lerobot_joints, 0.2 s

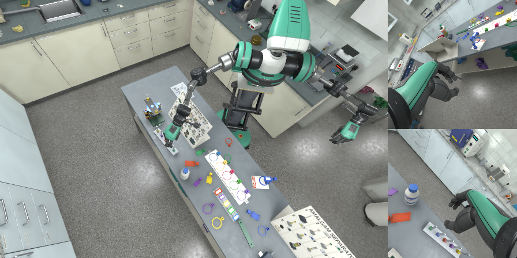R joints 62 57 -38 63 49 -68 26, 609 -551 239, 5 2 -100, 86 -50 4, 38, tips 15 20 124, 24 73 126, 7 74 126, -10 40 66, -22 39 60. L joints 31 72 -1 103 84 -84 -7, 468 401 321, 0 0 -100, -92 39 0, 18, tips 15 -31 124, 23 -64 125, 6 -63 125, -10 -40 66, -22 -39 59. Torso joints 336. Base. Camera 1013 -484 1214, -46 4 -88, -11 99 10
{"right_j1.pos": 62.4, "right_j2.pos": 57.3, "right_j3.pos": -37.5, "right_j4.pos": 62.6, "right_j5.pos": 48.7, "right_j6.pos": -68.4, "right_j7.pos": 26.3, "right_grip.pos": 40, "right_thumb_x.pos": 15.0, "right_thumb_y.pos": 20.4, "right_thumb_z.pos": 124.5, "right_index_x.pos": 23.5, "right_index_y.pos": 73.5, "right_index_z.pos": 125.8, "right_middle_x.pos": 6.6, "right_middle_y.pos": 73.6, "right_middle_z.pos": 125.5, "right_ring_x.pos": -9.7, "right_ring_y.pos": 40.1, "right_ring_z.pos": 65.7, "right_little_x.pos": -21.5, "right_little_y.pos": 39.3, "right_little_z.pos": 59.7, "left_j1.pos": 30.6, "left_j2.pos": 71.6, "left_j3.pos": -1.1, "left_j4.pos": 102.6, "left_j5.pos": 83.5, "left_j6.pos": -83.6, "left_j7.pos": -7.5, "left_grip.pos": 19, "left_thumb_x.pos": 15.1, "left_thumb_y.pos": -30.6, "left_thumb_z.pos": 124.1, "left_index_x.pos": 23.3, "left_index_y.pos": -63.7, "left_index_z.pos": 125.5, "left_middle_x.pos": 6.4, "left_middle_y.pos": -63.3, "left_middle_z.pos": 125.2, "left_ring_x.pos": -9.7, "left_ring_y.pos": -40.2, "left_ring_z.pos": 66.1, "left_little_x.pos": -21.5, "left_little_y.pos": -38.9, "left_little_z.pos": 59.3, "t1.pos": 336.5, "forward.pos": 0.0, "left.pos": 0.0, "turn_left.pos": 0.0}

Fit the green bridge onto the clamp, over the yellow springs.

{"right_j1.pos": 62.2, "right_j2.pos": 57.6, "right_j3.pos": -37.4, "right_j4.pos": 62.9, "right_j5.pos": 48.8, "right_j6.pos": -68.4, "right_j7.pos": 26.4, "right_grip.pos": 40, "right_thumb_x.pos": 15.1, "right_thumb_y.pos": 20.2, "right_thumb_z.pos": 124.5, "right_index_x.pos": 23.5, "right_index_y.pos": 73.6, "right_index_z.pos": 125.8, "right_middle_x.pos": 6.6, "right_middle_y.pos": 73.6, "right_middle_z.pos": 125.5, "right_ring_x.pos": -9.8, "right_ring_y.pos": 40.0, "right_ring_z.pos": 65.6, "right_little_x.pos": -21.4, "right_little_y.pos": 39.3, "right_little_z.pos": 58.9, "left_j1.pos": 30.1, "left_j2.pos": 71.8, "left_j3.pos": -0.7, "left_j4.pos": 102.9, "left_j5.pos": 83.7, "left_j6.pos": -83.5, "left_j7.pos": -7.3, "left_grip.pos": 19, "left_thumb_x.pos": 15.1, "left_thumb_y.pos": -29.9, "left_thumb_z.pos": 124.2, "left_index_x.pos": 23.7, "left_index_y.pos": -64.0, "left_index_z.pos": 125.5, "left_middle_x.pos": 6.4, "left_middle_y.pos": -63.3, "left_middle_z.pos": 125.2, "left_ring_x.pos": -9.8, "left_ring_y.pos": -40.3, "left_ring_z.pos": 65.9, "left_little_x.pos": -21.1, "left_little_y.pos": -39.2, "left_little_z.pos": 59.4, "t1.pos": 336.5, "forward.pos": 33.7, "left.pos": 19.8, "turn_left.pos": 2.0}
